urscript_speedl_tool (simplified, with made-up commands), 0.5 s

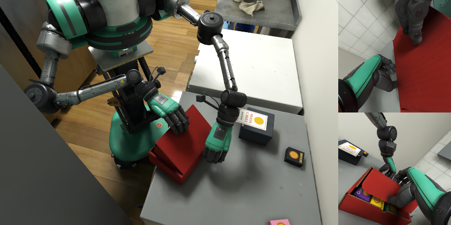R 36 586 396, 37 87 -32, 66 -49 -57, 46, tips 14 18 124, 21 78 125, 4 79 125, -12 76 122, -28 78 109. L 148 665 330, -1 100 0, 41 0 91, 26, tips 14 -26 125, 21 -67 126, 4 -67 125, -12 -68 122, -28 -70 109. Base. Camera 720, 0 79 61, 100 0 0

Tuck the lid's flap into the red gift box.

right: speedl(in_tool([-0.004, 0.007, 0.004, -0.02, 0.02, -0.03]), a=5)
right: rq_move(141)
right: set_thumb([0.000, 0.000, 0.000])
right: set_index([0.000, 0.000, 0.000])
right: set_middle([0.000, 0.000, 0.000])
right: set_ring([0.000, -0.002, 0.000])
right: set_little([0.000, 0.000, 0.000])
left: speedl(in_tool([0.000, 0.000, 0.000, 0.00, 0.00, 0.00]), a=5)
left: rq_move(188)
left: set_thumb([0.000, 0.000, 0.000])
left: set_index([0.000, 0.000, 0.000])
left: set_middle([0.000, 0.000, 0.000])
left: set_ring([0.000, 0.000, 0.000])
left: set_little([0.000, 0.000, 0.000])
set_base([0.000, 0.000, 0.000])
